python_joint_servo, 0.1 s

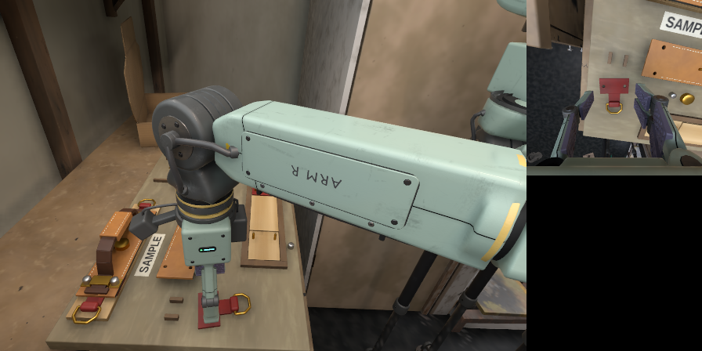R joints -60 108 89 102 72 87 -41, 719 61 75, 0 0 -100, -1 -100 0, 66. Torso joints 618. Base. Camera 716 332 436, -19 -82 -53, -98 19 6
arm.servo_j([-1.043, 1.881, 1.552, 1.783, 1.264, 1.524, -0.722])
arm.gripper.move(0.066)
torso.move(0.618)
base.move(0.000, 0.000, 0.000)

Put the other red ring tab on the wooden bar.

arm.servo_j([-1.043, 1.873, 1.562, 1.788, 1.272, 1.513, -0.737])
